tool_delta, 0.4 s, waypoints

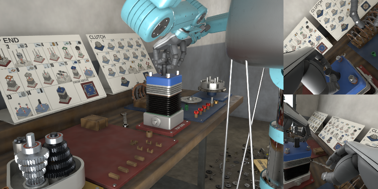R 134 129 1097, -14 86 -49, -98 -19 -5, 21, tips 15 29 125, 21 65 125, 4 65 125. L 77 137 933, -2 100 0, 83 2 -55, 6, tips 18 -32 106, 18 -61 108, 6 -45 62. Base. Camera 340, 0 23 97, 100 1 0

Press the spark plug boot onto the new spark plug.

R499500500500500500499t501501500i500500500m500500500 L499500493499499500506t500504501i500496500m500500500
